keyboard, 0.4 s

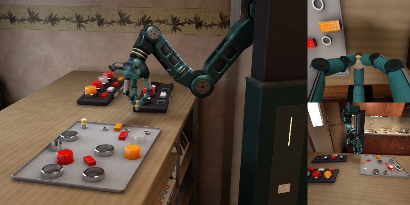R -65 469 1445, 0 100 -1, 72 0 69, 11, tips 0 -13 151, 10 6 152, -13 8 151. Base. Camera 1405, 0 31 95, 100 1 0

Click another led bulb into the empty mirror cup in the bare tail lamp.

> a14 r14 w89 e11 z16
